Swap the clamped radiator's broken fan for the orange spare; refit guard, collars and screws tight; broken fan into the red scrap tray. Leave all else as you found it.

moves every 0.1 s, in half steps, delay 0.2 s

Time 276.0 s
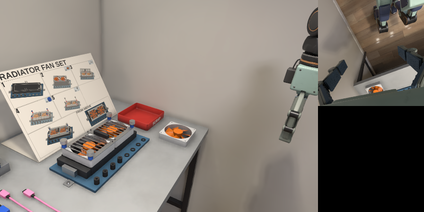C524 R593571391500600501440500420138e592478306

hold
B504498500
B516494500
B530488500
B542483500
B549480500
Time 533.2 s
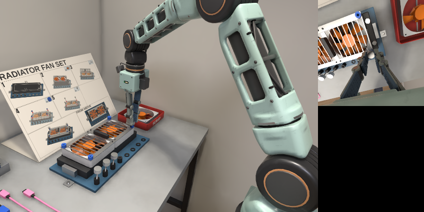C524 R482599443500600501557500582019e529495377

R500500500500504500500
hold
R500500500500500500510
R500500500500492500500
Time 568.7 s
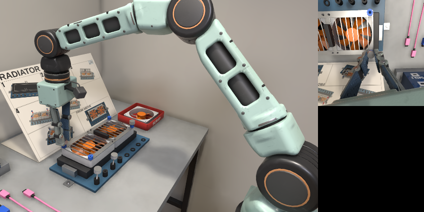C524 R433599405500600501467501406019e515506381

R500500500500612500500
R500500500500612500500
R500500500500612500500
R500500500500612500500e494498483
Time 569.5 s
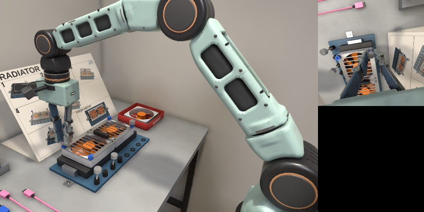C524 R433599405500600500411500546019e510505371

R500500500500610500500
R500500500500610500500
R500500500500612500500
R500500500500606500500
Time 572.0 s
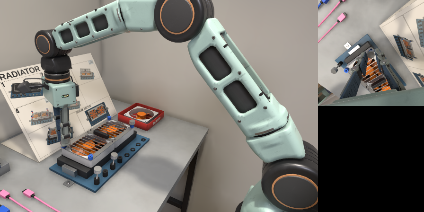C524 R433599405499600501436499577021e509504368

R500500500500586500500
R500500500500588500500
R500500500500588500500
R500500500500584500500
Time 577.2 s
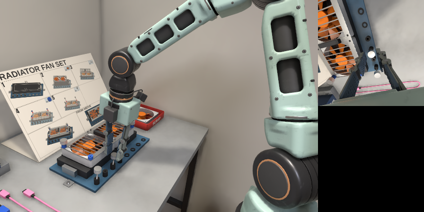C524 R472605400490599505589511455030e548486373

hold
hold
R500500500500500500482
hold
hold
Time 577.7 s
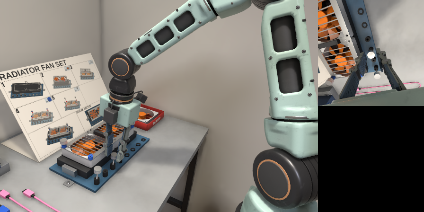C524 R472606400490599506589511455030e548486373

hold
hold
R500500500500500500492
R500496500
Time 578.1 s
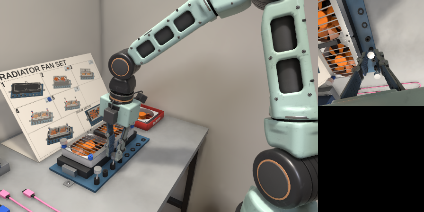C524 R472606400490599506589511455020e548486373

R502482499
R504464499500496500500e517492489
R504444499498480494500
R502432499496464489500
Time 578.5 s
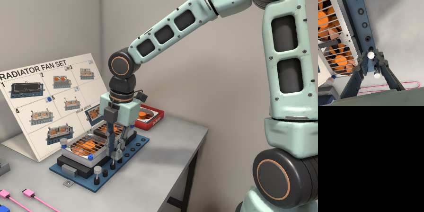C524 R473604400490599506589511455019e548485372

R502434499495458487500
R501444504495460487500
R497464514496466491500
R490484531499472496500
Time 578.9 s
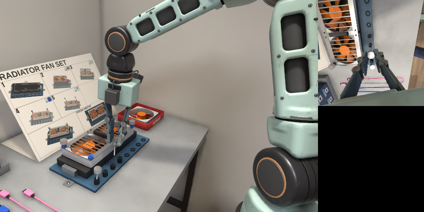C524 R473591399495600503597505476019e552484371

R483496558499468498500
R477500581500458500500
R472502596500452500500
R471500600503452501500
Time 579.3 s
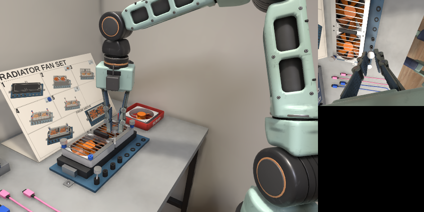C524 R472585406500600501600500501019e550488378

R470500603503450501500
R471500600503450501500
R471502600503450501500
R471500599503452501500
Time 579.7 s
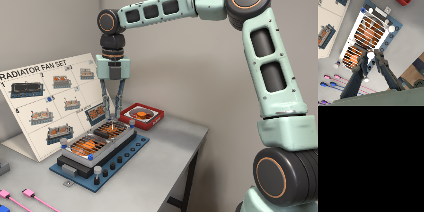C524 R466585428500600500593500537019e545499394

R474500585503458501500
R482504565503468501500
R487508539503480501500
R493514520502490499500
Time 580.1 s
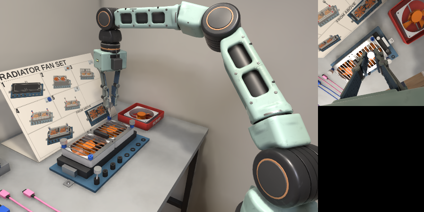C524 R460585449500600500574500567019e536513406

R498510507502496499500
hold
hold
hold
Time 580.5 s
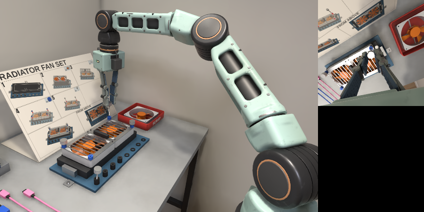C524 R458588455500600501567499575019e533518408

R497506499
R497514499
R499518498
R502518499
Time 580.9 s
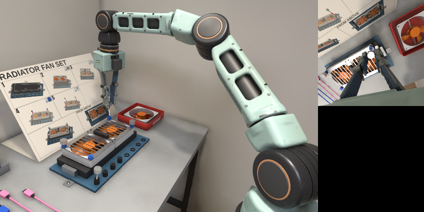C524 R458588455500600501567499575019e533518408

R500516500
R500516500
R500510500
hold
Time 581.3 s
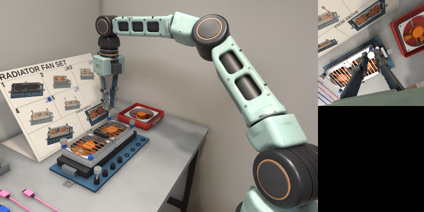C524 R458592455500600501567499575019e533519409

hold
hold
R500512500
R500524500
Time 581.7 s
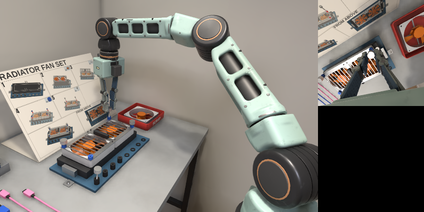C524 R458593455500600501567499575019e533519409

R501528502500510500500
R500520500500524500500
R499510498500546500500
R500502500501570502500
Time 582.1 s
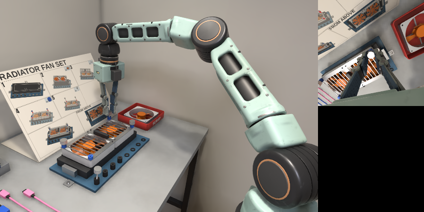C524 R458598455500600501571499571019e533520409

R500500500500592500500e495494493
R500500500500606500500
R500500500500612500500
R500500500500614500500
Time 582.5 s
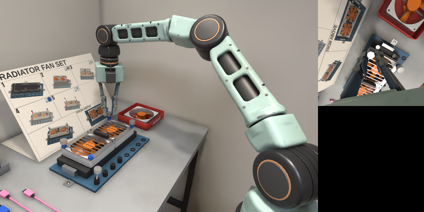C524 R458598455500600501598500520019e532519408

R500500500500616500500
R500500500500614500500
R500500500500614500500
R500500500500614500500
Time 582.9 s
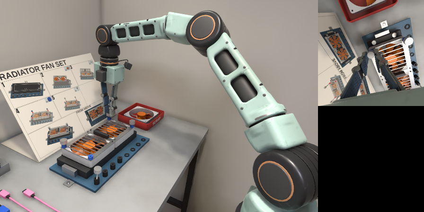C524 R458598455500600501578501437019e530516405

R500500500500614500500
R500500500500614500500
R500500500500614500500e491494488
R500500500500614500500
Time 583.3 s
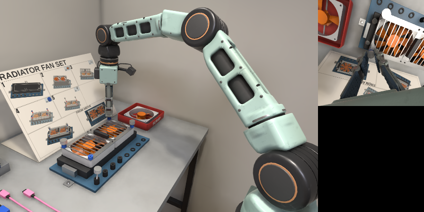C524 R458598455500600501502501400019e526514401

R502500499500614500500
R500500500500616500500
R500500500500616500500
R500500500500614500500
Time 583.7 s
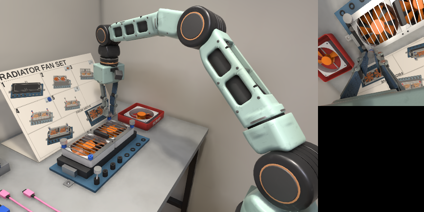C524 R458598455500600501425500434019e524513398

R500500500500614500500
R499500498500614500500
R499500498501614502500
R499500498501612502500
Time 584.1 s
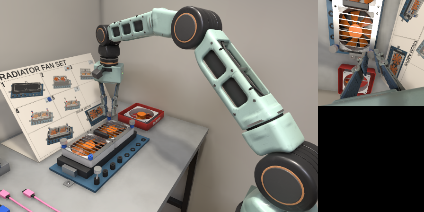C524 R458598455500600501401500516019e520512394

R500500500500614500500
R500500500500614500500
R500500500500616500500e489502489
R500500500500614500500
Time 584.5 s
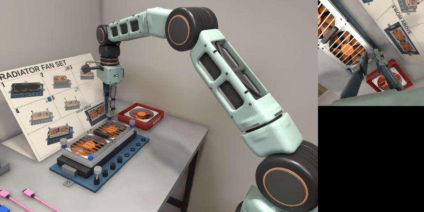C524 R458598455500600501449499586019e516512391

R500500500500612500500
R500500500500608500500
R500500500500592500500
R498500501500570500500
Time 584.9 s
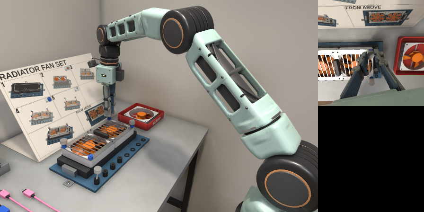C524 R458598455500600501532499595019e513513388

R498500501500538500500
R500500500500512500500
hold
hold
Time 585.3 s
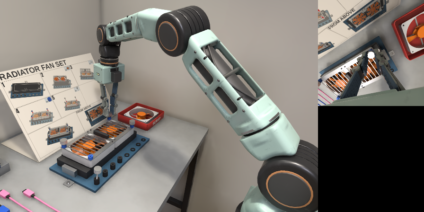C524 R458598455500600501569500573019e511513386

R498500501500492500510
R498500501500478500500
R500500500500442500500
R502500499500408500500
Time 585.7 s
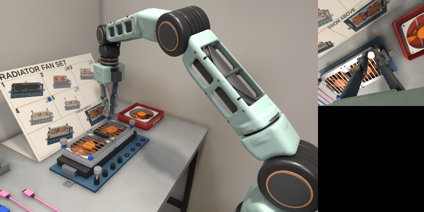C524 R458598455500600501565500576021e511513386

R501500502500392500500
R500500500500390500500
R500500500500390500500
R500500500500388500500
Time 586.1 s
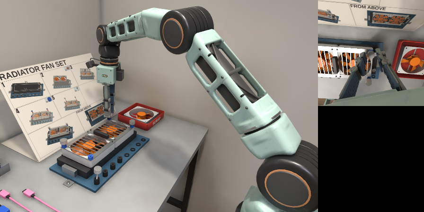C524 R458598455500600501503499600029e513513388

R501500502500390500500
R500500500500390500500
R500500500500390500500e522498518
R500500500500390500500
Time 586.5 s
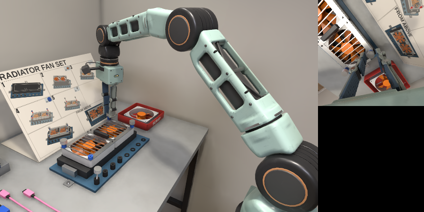C524 R458598455500600501427499568029e516512391

R500500500500390500500
R500500500500390500500
R500500500500390500500
R502500499500390500500
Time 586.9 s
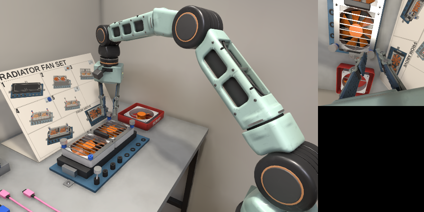C524 R458598455500600501400500491029e520512395

R500500500500388500500
R500500500500388500500
R500500500500390500500
R500500500500390500500
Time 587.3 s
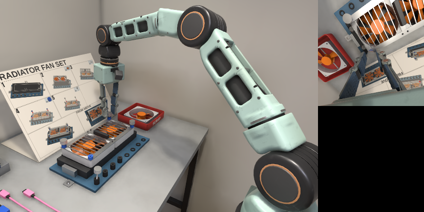C524 R458598455499600501441500420029e524513398

R500500500500388500500
R500500500502388499500e516510520
R500500500502388499500
R500500500500390500500
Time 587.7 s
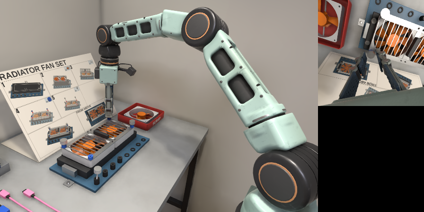C524 R458598455499600501521501402029e526514401

R500500500500390500500
R500500500500388500500
R500500500500390500500
R500500500500390500500
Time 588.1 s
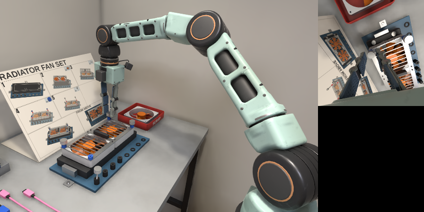C524 R458598455499600501587501451029e530516405

R500500500500390500500
R500500500500390500500
R500500500502390499500
R500500500500398500500
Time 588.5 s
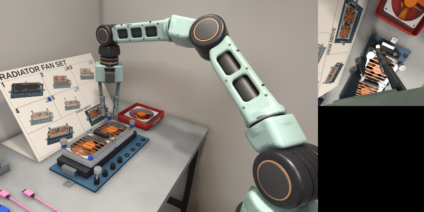C524 R458598455500600501595500532029e532519408

R500500500500436500500e509512514
hold
hold
R500500500500500500500
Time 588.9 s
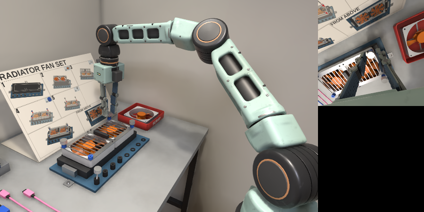C524 R458598455500600501560500580029e534521410

hold
hold
R500500500500508500482
R500500500500522500500
R500500500500558500500
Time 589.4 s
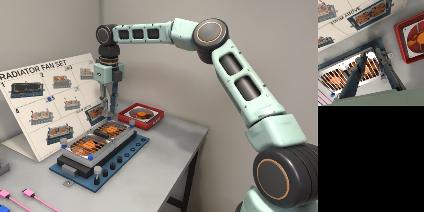C524 R458598455500600501560499580029e534521411

R500500500500594500500
R500500500500606500500
R500500500500610500500
R500500500500612500500
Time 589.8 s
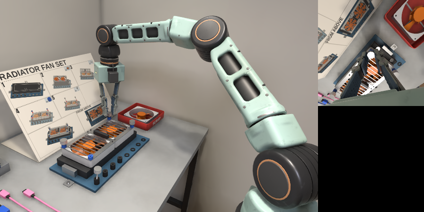C524 R458598455500600501592500540019e533520409

R500500500500610500500
R500500500500612500500
R500500500500610500500
R500500500500610500500e492494490
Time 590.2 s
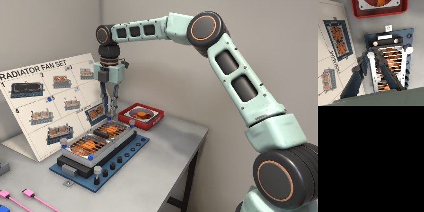C524 R458598455500600501590501457019e530517405

R500500500500610500500
R500500500500610500500
R500500500500610500500
R500500500500612500500
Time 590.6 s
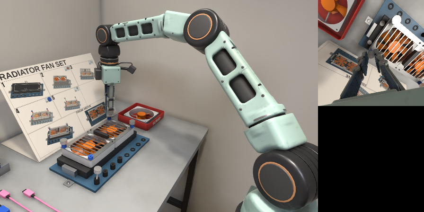C524 R458598455500600501529501404019e528515403

R500500500500610500500
R500500500500610500500
R500500500500610500500
R500500500500610500500
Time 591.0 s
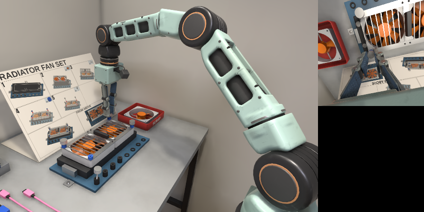C524 R458598455500600501447501415019e525513399

R500500500500610500500
R500500500500610500500
R500500500500610500500
R500500500500608500500e492498490
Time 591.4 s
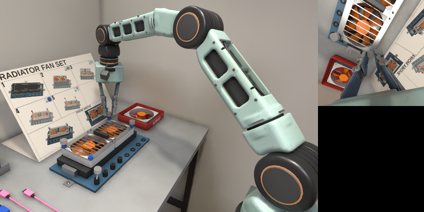C524 R458598455500600501401500483019e521513395

R500500500500610500500
R500500500500610500500
R500500500500610500500
R500500500500610500500
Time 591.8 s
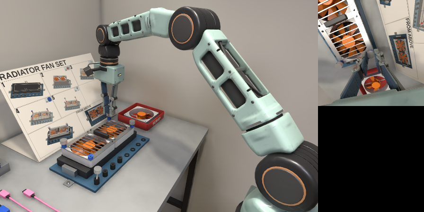C524 R458598455500600501421500562019e518512393

R500500500500610500500
R500500500500610500500
R500500500500612500500
R500500500500612500500
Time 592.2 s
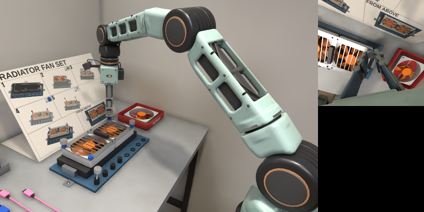C524 R458598455500600500494500600019e515512389

R500500500500604500500
R500500500500564500500
hold
hold
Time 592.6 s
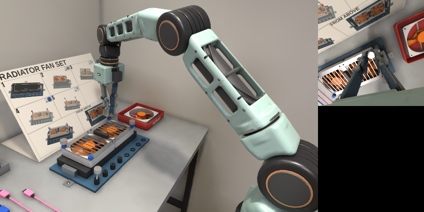C524 R458598455499600501566500575019e511513386

hold
R500500500500492500510
R500500500500478500500
R500500500500442500500
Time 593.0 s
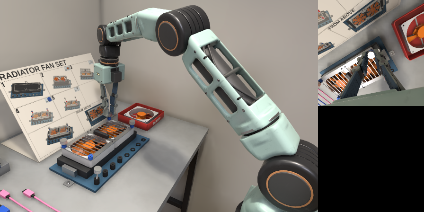C524 R458598455499600501568500573019e511513386

R500500500500408500500
R500500500500392500500
R500500500500390500500
R500500500500390500500e522498518
